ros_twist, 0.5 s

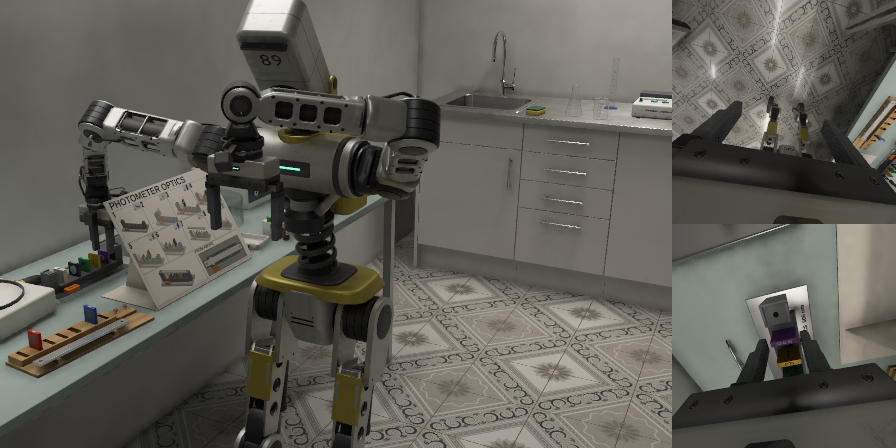R -40 -687 880, 0 0 -100, 3 100 0, 44. L 448 126 1216, 0 0 -100, 0 -100 0, 110. Base. Camera 1479 832 1639, -84 -44 -32, -46 89 0

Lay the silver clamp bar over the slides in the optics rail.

right_twist: {linear: {x: 0.058, y: 0.043, z: 0.185}, angular: {x: 0.00, y: -0.01, z: -0.02}}
right_gripper: {position: 0.044}
left_twist: {linear: {x: 0.000, y: 0.000, z: 0.000}, angular: {x: 0.00, y: 0.00, z: 0.00}}
left_gripper: {position: 0.110}
cmd_vel: {linear: {x: 0.000, y: 0.000}, angular: {z: 0.000}}
